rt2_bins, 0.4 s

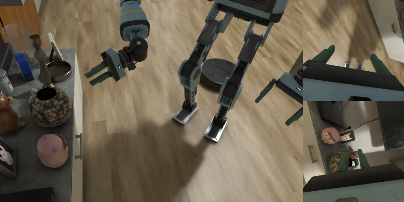R 619 -287 631, 90 -34 -27, 21 -21 95, 28. L 369 299 641, 35 -24 -91, -1 -97 26, 110. Camera 1078 227 1214, -61 -34 -71, -56 83 8

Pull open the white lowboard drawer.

0 131 128 127 127 125 130 189 128 128 128 128 128 128 0
